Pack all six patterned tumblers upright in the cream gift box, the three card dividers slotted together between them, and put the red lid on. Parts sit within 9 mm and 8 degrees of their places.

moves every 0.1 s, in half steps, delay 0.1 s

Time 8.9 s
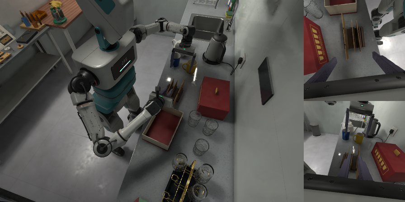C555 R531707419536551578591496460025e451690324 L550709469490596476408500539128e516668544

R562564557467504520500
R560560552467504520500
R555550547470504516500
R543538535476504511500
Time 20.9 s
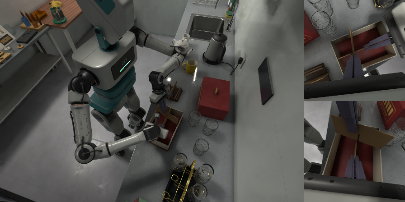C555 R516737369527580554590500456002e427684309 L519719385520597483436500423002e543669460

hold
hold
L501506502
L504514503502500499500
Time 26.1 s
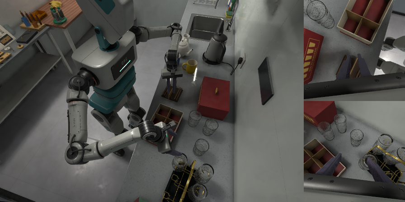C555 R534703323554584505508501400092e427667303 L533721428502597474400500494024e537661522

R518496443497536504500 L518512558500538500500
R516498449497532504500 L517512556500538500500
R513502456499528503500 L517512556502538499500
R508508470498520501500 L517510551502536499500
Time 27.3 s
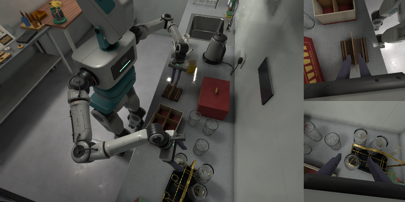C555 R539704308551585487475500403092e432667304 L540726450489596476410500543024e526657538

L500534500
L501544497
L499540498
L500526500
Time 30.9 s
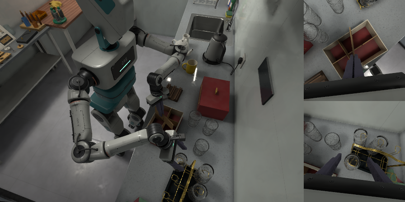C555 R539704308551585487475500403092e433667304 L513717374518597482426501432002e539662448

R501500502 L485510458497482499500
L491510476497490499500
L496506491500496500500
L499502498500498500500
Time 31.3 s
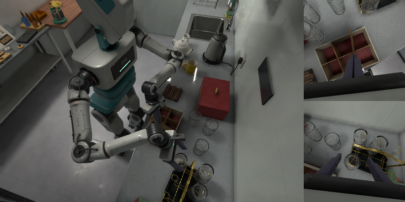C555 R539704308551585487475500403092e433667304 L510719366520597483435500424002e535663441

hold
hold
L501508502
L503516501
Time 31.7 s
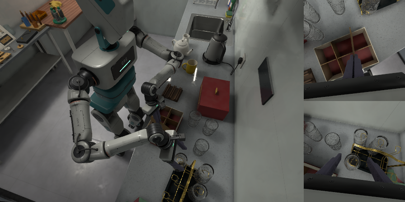C555 R539704308551585487475500403092e433667304 L510719366520597483436500424002e535663442

L502518499
L500518500500496500500
L499518498500488500500
L498516496500480500500
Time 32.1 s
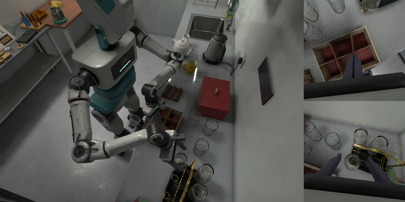C555 R539704308551585487475500403092e433667304 L510723366520597484437500422002e534666441

L496516497500476500500
L496520497500476500500
L498526496501480502500
L499530498501488502500
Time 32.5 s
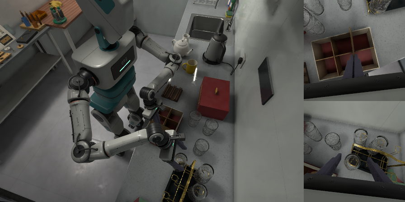C555 R539704308551585487475500403092e433667304 L510726365524596487452500412002e532667438

L498542501501494502500
L498554501
L500554500
L500546500
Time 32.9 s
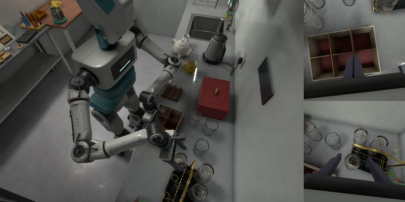C555 R539704308551585487475500403092e433667304 L510734365524596488456500410002e530671438

L500536500
L501530502
L501522502
hold
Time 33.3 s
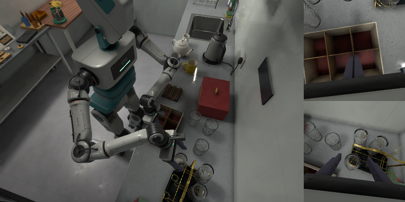C555 R538704308551585487475500403092e433666304 L510738365524596488456500410002e530673439

hold
R501514502
R501526506
R501542506 L501516502
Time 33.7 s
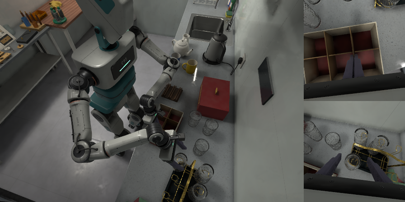C555 R538707309551585487475500403092e432668305 L510738365524596488456500410002e530673439

R502552504 L501512502
R502546499 L501506502
R502534499 L501502502
R500518500
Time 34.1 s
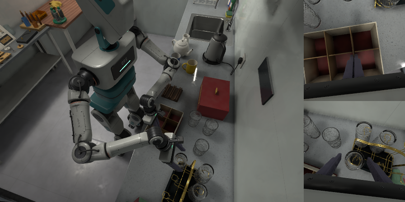C555 R539716309551585487475500403092e431671305 L510738365524596488456500410002e530673439

hold
hold
R500500500500500500468 L501502502501500502515
hold
hold
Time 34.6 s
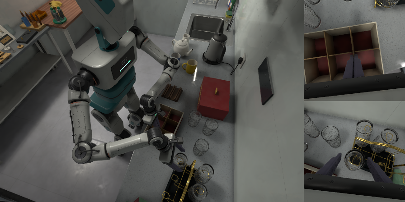C555 R539717309551585487475500403092e431672305 L510738365523597488455500411002e530673439

L498502501
hold
hold
R500498500 L500498500
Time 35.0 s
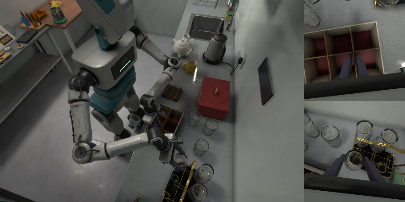C555 R539717309551585487475500403069e431672305 L510738365523597489455500410017e530673439

R500488500 L500488500
R500474500 L500474500
R502444499 L500450500
R500420500 L503430501498500501540
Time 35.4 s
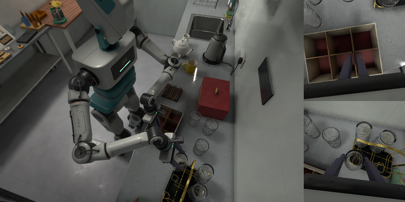C555 R538711309551585487475500403069e432669305 L510732365523597489456500410017e531670439

R501402502 L510416507491502504540
R501396502 L521414512484502508540
R502398508503500496500 L528426518477502513540
R502410519507500492500 L532444520472502515540
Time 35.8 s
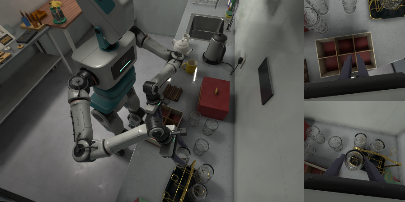C555 R539690310552585488475501403069e436661304 L514715368517596477455487412031e538665447

R503432534515500484500e491484495 L534460521468504517540
R502452546521500479500e477498493 L535472523469504519540
R500474553525502477500e468514493 L535478523469504519525
R502490556527502477500e464522495 L534482521470504516500
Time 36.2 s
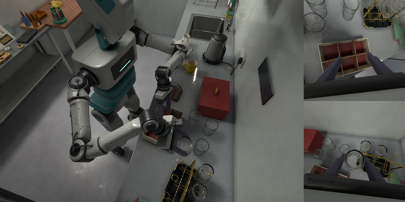C555 R539678319563577499476519405069e432661303 L521707373503589455456461419097e545670470

R500500557527500477500 L535484523470502516500
R500504557528500474500 L535484523468502517500
R500510557528500474500 L535484523468504517500
R500510557527500477500 L535484523468504517500
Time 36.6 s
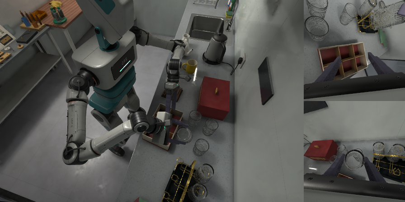C555 R539680332577562514482542411069e422668303 L529704378492575435461438433097e543677492

R499510555527500477500 L538482524468504517500
R500510557528500476500 L536482525470502516500
R499508555528502474500 L536482525470502516500
R499508555526502475500 L536480525468504517500
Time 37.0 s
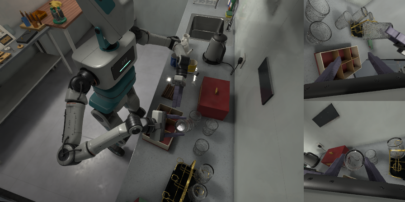C555 R540682344587543524491562422069e413675304 L537700383482557420468419450097e537681509

R499508555527500477500 L539480526468504517500
R499508555528500476500 L537480527468504517500
R497508554528500474500 L537480527468504517500
R496506557528500474500 L538480529468502517500
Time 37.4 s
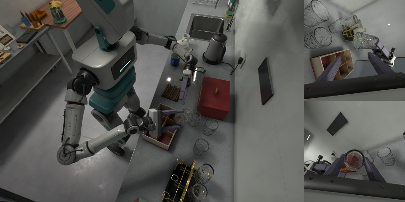C555 R539684356593521530504577436069e408687310 L545695389473533409479406472097e530687516

R497506554528500474500 L538478529468502517500
R498508552526500475500 L537478527469504514500
R497508550527500477500 L532480527471504514500
R495506551527502477500 L529482524475502512500
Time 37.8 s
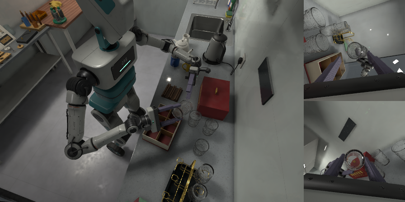C555 R539686368595496532519586453069e405705324 L554691395469508405490401495097e525695515

R495506546525502477500 L521488517482502508500
R495506540521500479500 L511492510490502507500
R498504528516500486500
R500502518509500491500 L502500499498500501500
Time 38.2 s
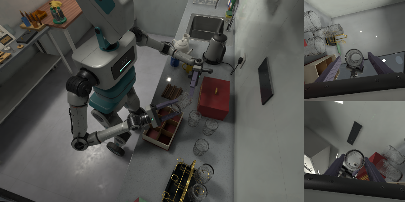C555 R538688376593478529532589466069e403715337 L557689398468497405496400504097e524698513

R498498510505500496500
R499500503
hold
hold
hold
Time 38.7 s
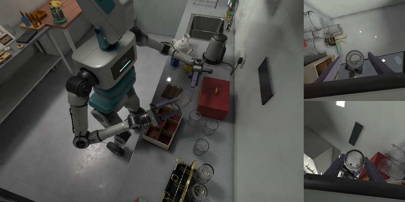C555 R538688377593476529533589468069e403716339 L557689398468497405495400505097e524698513

L489500492
L481500483500500500495
L472502469
L465500463
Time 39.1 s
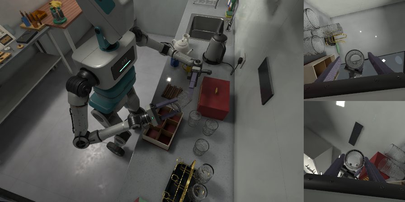C555 R538688377593476529533589468069e403716338 L553689394468497405495400505097e524699512

L469500468
L476500478
L488500488
hold
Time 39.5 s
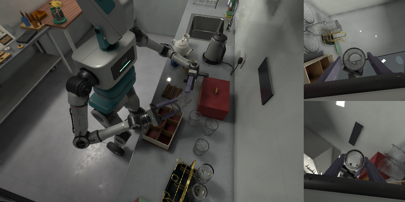C555 R538688377593476529533589468069e403716338 L548689389468497405495400505092e523700511

hold
L501500502500500500476
hold
hold
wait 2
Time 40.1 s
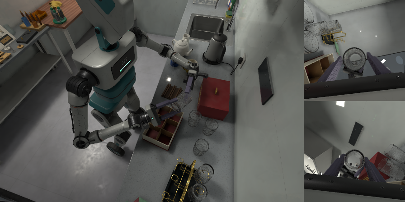C555 R538688377593476529533589468069e403716338 L548689389468497405495400505077e523700511

hold
R500498500500500500521
hold
hold
hold
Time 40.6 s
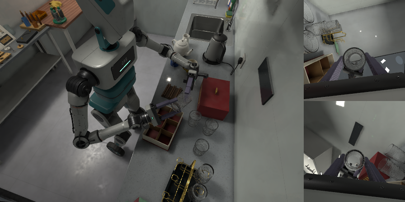C555 R538688377593476529533589468069e403716338 L548689389468497405496400505076e523700511

hold
hold
R497502499 L500496500
R492502493 L507496506500500500500
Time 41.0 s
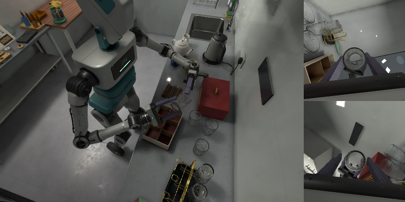C555 R538688377593476529533589468090e403716338 L548689389468498405495400504076e523700511

R486502480 L513498514501500497500
R482504457494500507500 L514502516504502494500
R485504439489502514487 L510506511507504488500
R498506430483502519500 L500508500513504481500
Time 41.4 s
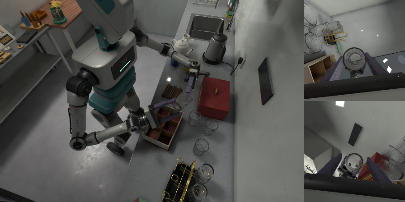C555 R535688371594480529530589465090e398709330 L551690391467502406491400501076e525697512

R514510431479502525500 L492512493517506474500
R524510434477504526500 L487512486518508472500
R530510437475506527500 L483512483518508472500
R532510441476504529500 L480512481519506474500
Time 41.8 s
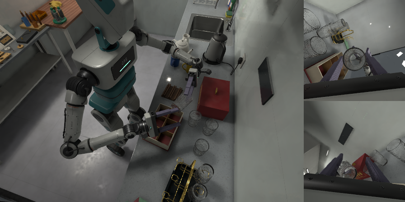C555 R538690356596502528513586451077e402696317 L549693389464522409471405489076e531691511

R533510443476504529500 L479512479519506474500
R532512441476504529500 L479512479518508472500
R534512440476504529500 L476512478518508472500
R532508441478504528500 L478512477518508472500
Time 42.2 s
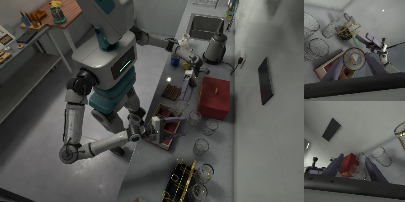C555 R545693343594527522493576436077e412685309 L544696385467543416450417477076e536685507

R531508444478504528500 L478512477518508472500
R532508441475504527500 L478512477518508472500
R531508439475504527500 L478512477519508474500
R529508440476504529500 L479510479520508473500
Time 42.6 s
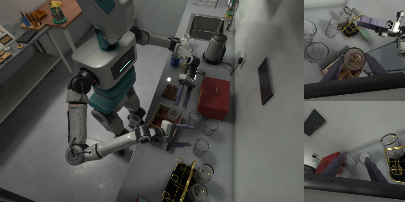C555 R552694330586549513476561424077e425679307 L540699380474562426431434469076e541679499

R529508440476506529500 L479510479520508471500
R529506440475506527500 L479510479518508472500
R529506440475504527500 L479510479518508472500
R528506438478504528500 L481510478518508472500
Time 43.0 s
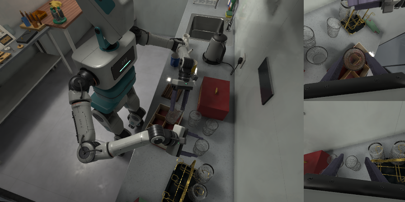C555 R559696316573568499463539416077e440672308 L535702375486577438417456465076e545673487

R528506438478504528500 L481510478520508471500
R528508438475506527500 L481510478520506473500
R527512441474506525500 L481510478519506474500
R524520447478504524500 L484510481517506474500
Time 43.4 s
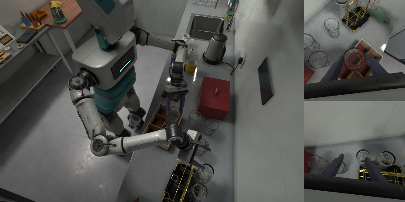C555 R565698303557581484454516412077e456663314 L531705370501587451408482465076e546666472

R521526455483504519500 L488510484514506478500
R513526472490502511500 L490508489510506484500
R505524487495502503500 L493508494505504491500
R500516496497500499500
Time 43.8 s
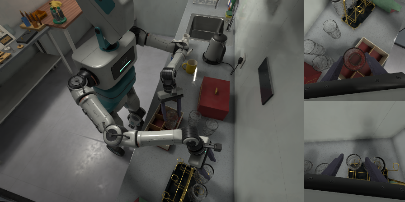C555 R569703295546585475452501412077e464660320 L529707367513591460405499468076e545663463

R500506500498500501500 L497500499500500500500
L500498500
hold
hold
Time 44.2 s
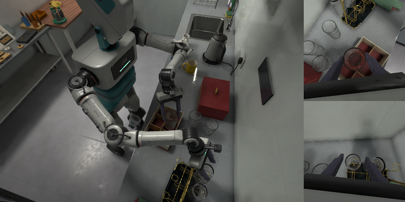C555 R569704295546585474452500413077e464660320 L528708367513591460405500468076e544663463

hold
L498498501
L498496501
hold
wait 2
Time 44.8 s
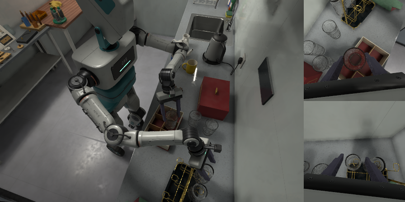C555 R569704295546585474451500413077e464660320 L528707367513591460405500468076e545663463

L500510500
R500502500500500500515 L500526500
R498512501 L500550500502500499500
R496524502 L500564500
